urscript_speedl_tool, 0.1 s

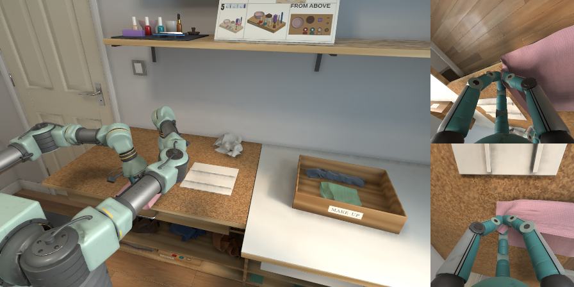R -201 593 932, 1 98 19, -70 15 -70, 0, tips 0 -6 149, 6 3 148, -8 7 149. L -259 594 713, 30 95 -7, -92 31 25, 0, tips 0 7 148, 7 -5 148, -6 -5 149. Base. Camera 666, 0 47 88, 100 -1 0

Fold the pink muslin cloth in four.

speedl(in_tool([-0.083, 0.057, 0.024, 0.00, 0.00, 0.00]), a=5) # right
rq_move(241) # right
set_thumb([0.000, 0.000, 0.000]) # right
set_index([0.000, 0.000, 0.000]) # right
set_middle([0.000, 0.000, 0.000]) # right
speedl(in_tool([0.010, 0.107, -0.013, 0.07, 0.04, -0.03]), a=5) # left
rq_move(243) # left
set_thumb([0.000, 0.000, 0.000]) # left
set_index([0.000, 0.000, 0.000]) # left
set_middle([0.000, 0.000, 0.000]) # left
set_base([0.000, 0.000, 0.00])
